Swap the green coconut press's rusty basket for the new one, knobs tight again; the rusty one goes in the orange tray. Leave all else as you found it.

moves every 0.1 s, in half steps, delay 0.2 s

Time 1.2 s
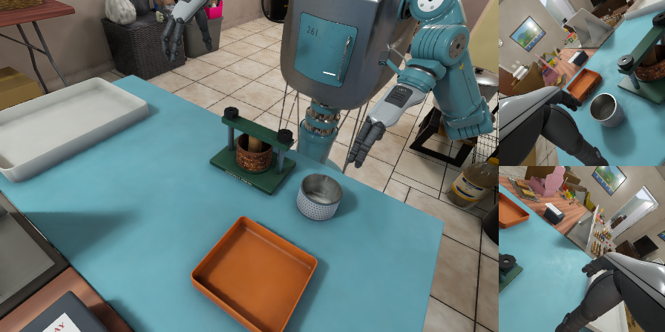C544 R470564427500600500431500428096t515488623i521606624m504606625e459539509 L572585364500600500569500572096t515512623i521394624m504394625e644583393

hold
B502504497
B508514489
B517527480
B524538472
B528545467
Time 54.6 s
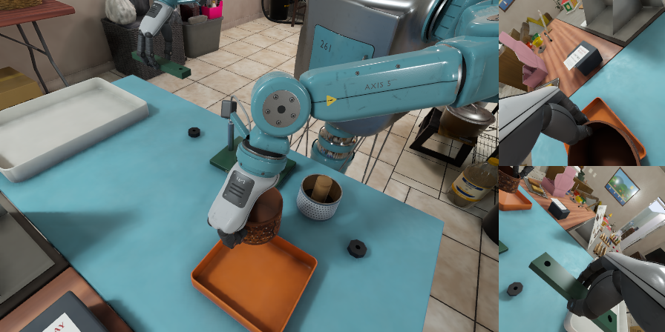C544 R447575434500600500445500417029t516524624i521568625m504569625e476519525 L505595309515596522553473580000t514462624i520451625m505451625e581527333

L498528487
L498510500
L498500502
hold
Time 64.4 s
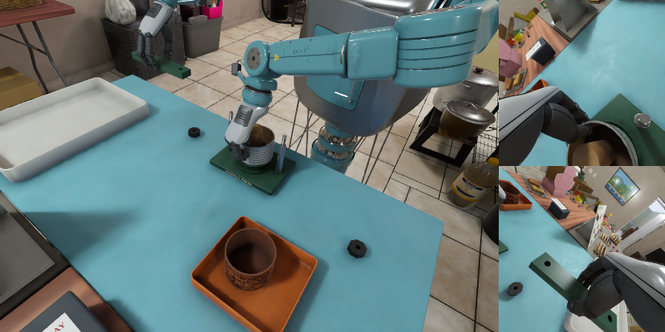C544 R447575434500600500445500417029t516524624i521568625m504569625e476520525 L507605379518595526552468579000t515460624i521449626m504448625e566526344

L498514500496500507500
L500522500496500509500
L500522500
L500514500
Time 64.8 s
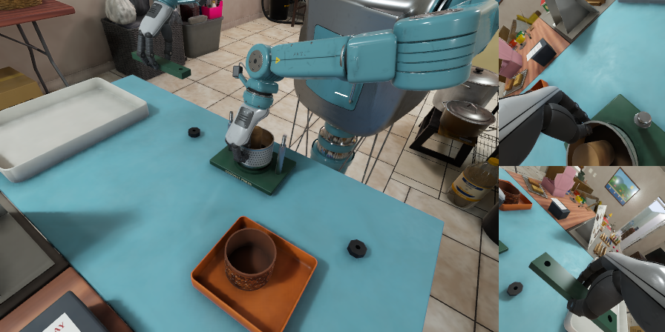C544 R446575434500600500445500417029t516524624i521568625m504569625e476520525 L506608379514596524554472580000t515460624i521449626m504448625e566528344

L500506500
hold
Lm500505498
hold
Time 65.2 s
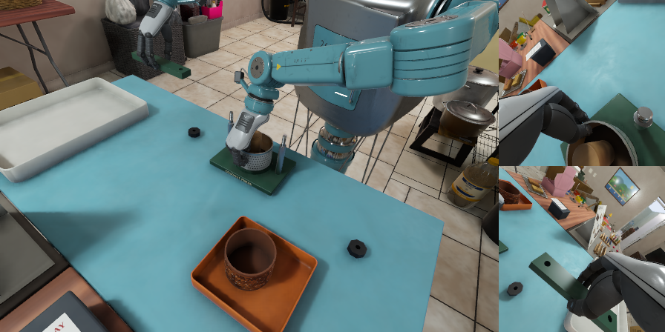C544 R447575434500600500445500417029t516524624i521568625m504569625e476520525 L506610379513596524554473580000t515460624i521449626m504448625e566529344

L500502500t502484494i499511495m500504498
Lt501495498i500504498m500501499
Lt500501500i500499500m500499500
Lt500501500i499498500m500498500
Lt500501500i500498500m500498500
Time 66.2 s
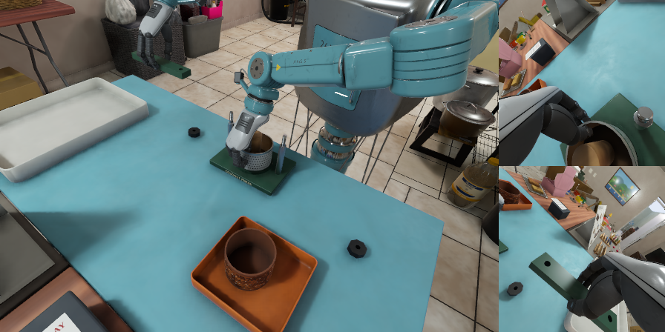C544 R447575434500600500445500417029t516524624i521568625m504569625e476520525 L506610379513596524554473580007t515465624i521443625m504443625e566529344

R504498499 L500494500
R521498486 L500472500
R543500472 L500444500
R569502453 L500412500e511446496
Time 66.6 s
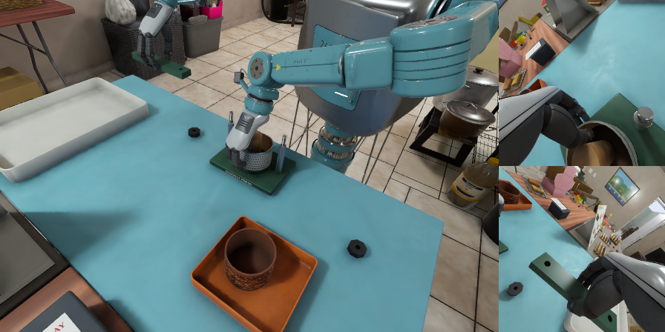C544 R447575434500600500445500417029t516524624i521568625m504569625e476520525 L506610379513596524554472580014t515468624i522439625m504439625e566529344

R587504442 L505392497e517432495
R599504435498500498500 L522396482498500502500
R602504433e487482426 L546418463495500503500
R602502433e489484414 L571452441491500502500
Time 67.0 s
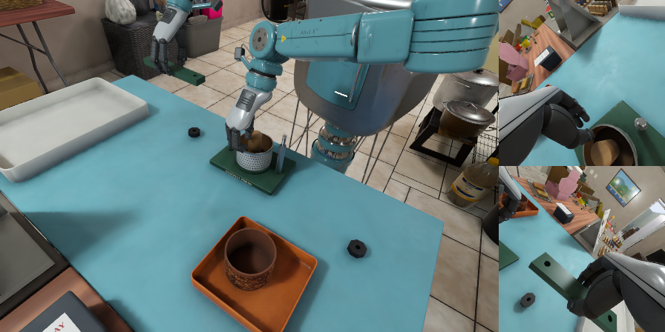C544 R462576424500600500445500417029t516524624i521568625m504569625e473518515 L507590378513596524554473580014t515468624i522439625m504439625e571516341

R602502433e493486405 L589480426489500504500
R600506433e499490398 L596500420489500504500
R600502433e508488391 L597500418491500506500
R601502435e517492387 L600500421489500504500
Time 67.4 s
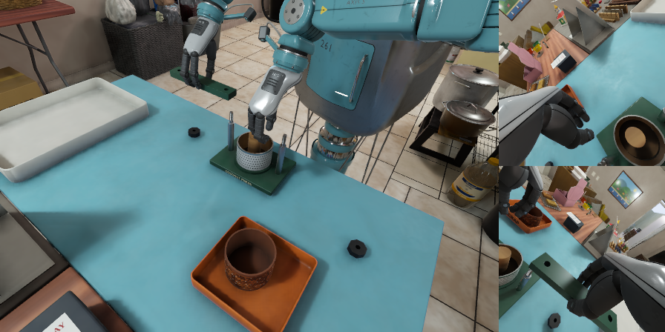C544 R483577409501600500445500417029t516524624i521568625m504569625e471515495 L522582365510598518554480581014t515468624i522439625m504439625e590512331

R601504435e523496390 L598500420489500504500
R595508436498500498500e530504394 L596500420489500504500
R587514442e537506401 L598502418489500506500
R559524461t503518495i500486496m499495499 L598506420489498506500
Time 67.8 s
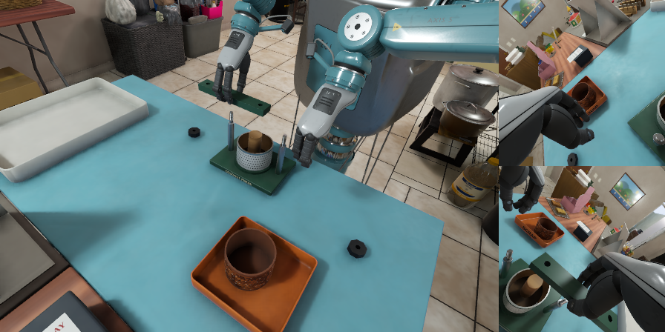C544 R504578395501600500445500417029t516524624i521568625m504569625e475514472 L542582348505599511555488583014t515468624i522439625m504439625e618516326

R528532481 L593514423489498504500
R507524497 L579536435491500502500
L561562449493500503500
L539582467
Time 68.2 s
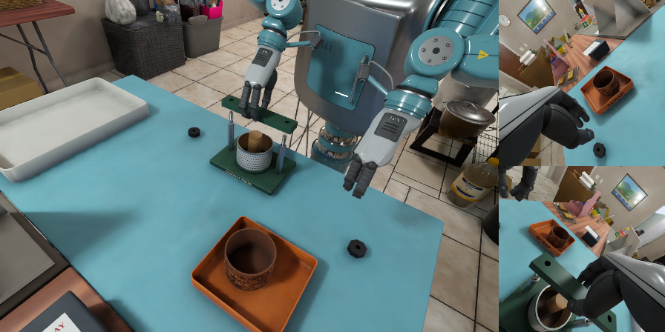C544 R514584388502600499445500417029t517524624i522568625m504569625e479517462 L561584331501600503555497583014t515468624i522439625m504439625e647527331

L520590484
R498498500 L507592493498500500500
L502588500
L500574502e474518488
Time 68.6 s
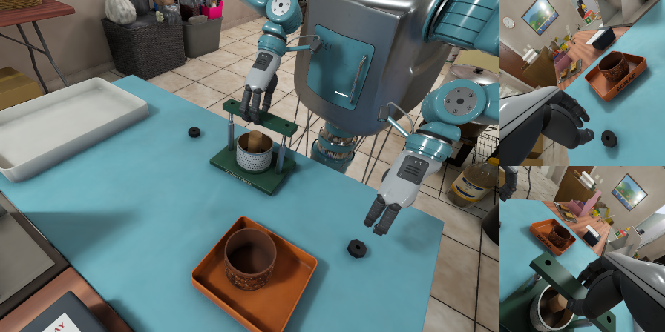C544 R514584388502600499445500417029t517524624i522568625m503569625e479517462 L568601325500600501555499583014t515468624i522439625m504439625e651532332

Rt501518495 L500558500
L500532500
L500510500
hold
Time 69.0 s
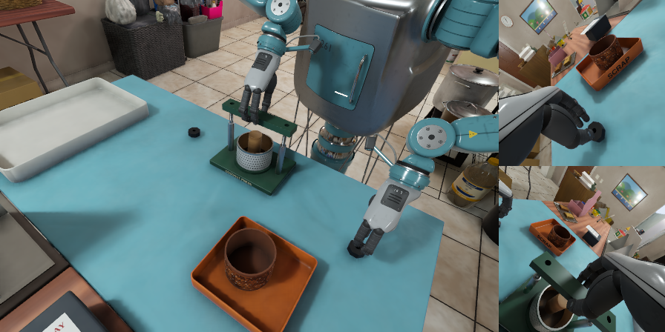C544 R514584388502600499445500417029t516524624i522568625m503569625e479517462 L568615325500600500555499583014t515468624i522439625m504439625e646535331

hold
R500504500501498504500 Lt500503500i500497500m500497500
R500508500501498506500 Lt500508500i500491500m500491500
R500508498501498504500 Lt500513500i500486500m500486501
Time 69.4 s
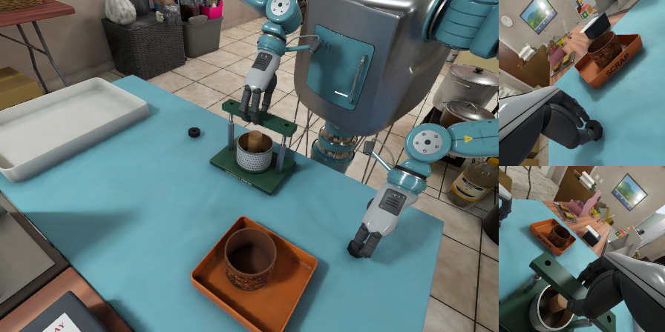C544 R514584388501600499445500417029t516524624i522568625m503569625e479517462 L568616325500600500555500583014t515468624i522439625m504439625e646535331

R500506498 Lt500516500i500484500m500484501
R500506500
R500508502
R500508500
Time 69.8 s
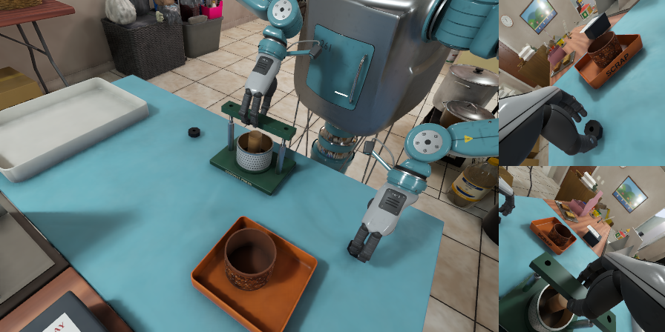C544 R514586388499600500446499416029t516524624i522568625m503569625e479518461 L568616325500600500555500583044t515482624i522423625m504424626e646535331

R500508500
hold
hold
hold
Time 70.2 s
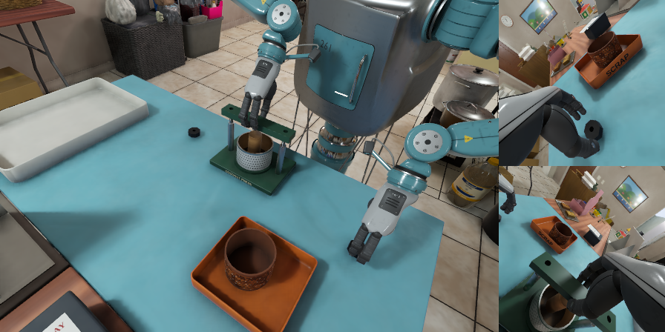C544 R514588388499600500446499416029t516524624i522568625m503569625e479520461 L568616325500600500555500583052t515487624i522420625m504420626e646535330

R500512500
R500524500
R502528500
R502524500e501512494
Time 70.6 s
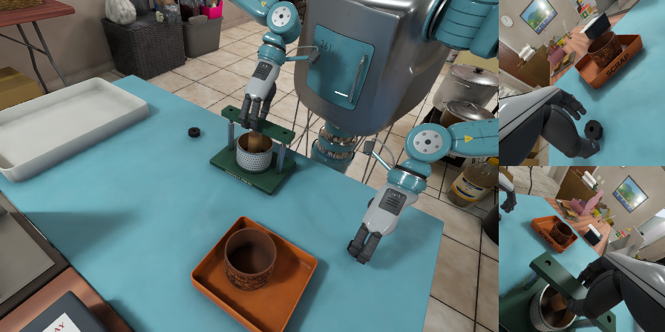C544 R514591388499600500446499416029t516524624i522568625m503569625e479521460 L568616325500600500555500583052t515487624i522420625m504420626e646535331

R500516500t500518495m501494498e503504495
hold
hold
hold
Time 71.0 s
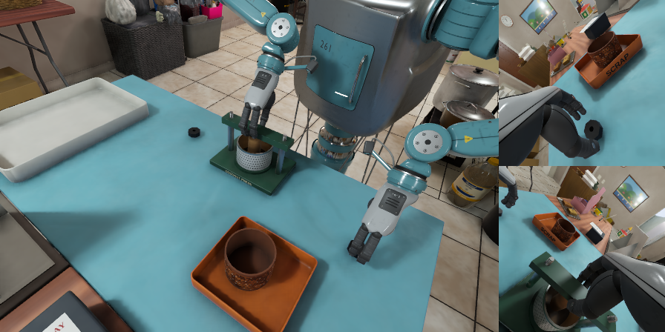C544 R514594388499600500446499416029t516524624i522568625m504568625e479523460 L568616325500600500555500583052t515487624i522420625m504420626e646535331

hold
Rt500509498i499493498m500497499 L500514500500498500500t501494500i500505500m501506500
Rt500501500i500500501m500500501 L498526500
R500502500t500499500i500501500m500501500 L500532502i500505500m500506500
Rt500499500i500502500m500502500 L500528502t500496500i500505500m500506500
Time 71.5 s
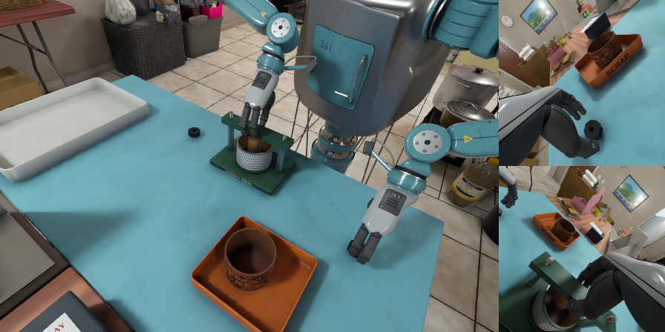C544 R514594388499600500446499416030t516523624i521568625m504568625e479523460 L568617325500600500555500584047t515484624i522422625m504423626e645535330

Rt500498500i500502500m500503500 L500518500t500496500i500505500m500506500
Rt500498500i500503500m500503500 Li500505500m500506500
Rt500492500i500509500m500508500 Lt500496500i500505500m500506500
Rt500492500i500510500m500509500 Lt500501500i500505500m500501499
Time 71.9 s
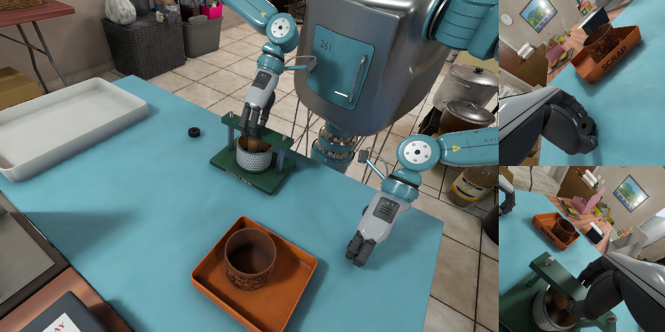C544 R514595388499600500446499416035t516521624i522570626m504571626e479523460 L568622325500600500555500584035t515479624i522428625m504430626e643536329

Li500505500m500500499
Lt500495499i499502499m500503499
Lt501486497i499505498m500506498
R500494500 L500496500t501482497i499507498m500507499
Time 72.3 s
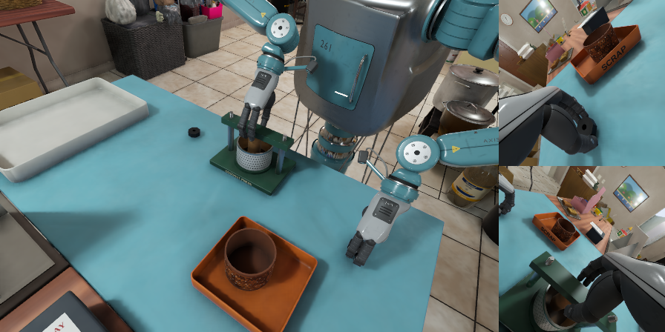C544 R514595388499600500446499416052t516514624i522580626m504580626e479523460 L568622325500600500555500584033t515481625i522433626m504432625e643536329

R500474500 L500480500t501486498i500506499m500505499
R495450503 L500458500t501486497i500508498m500506498
R472440519500502500500 L500426500
R445444538500506500500 L500398500t500486497
